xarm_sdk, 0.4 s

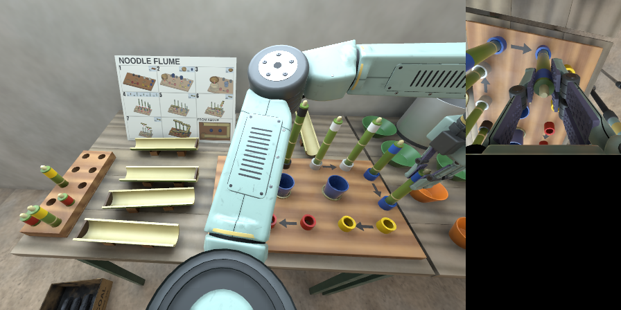R 425 -476 157, -1 -1 -100, -100 0 1, 19. Base. Head -8 48. Camera 234 -11 518, 66 -9 -74, -14 -99 0
arm.set_servo_cartesian([425.2, -475.8, 156.9, 179.6, -0.7, -90.0])
arm.set_gripper_position(138)
base.move(0.0, 0.0, 0.0)
head.move(-8.0, 48.1)

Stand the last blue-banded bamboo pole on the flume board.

arm.set_servo_cartesian([425.1, -475.8, 149.4, 179.5, -0.7, -90.0])
arm.set_gripper_position(3)
base.move(0.0, 0.1, 0.0)
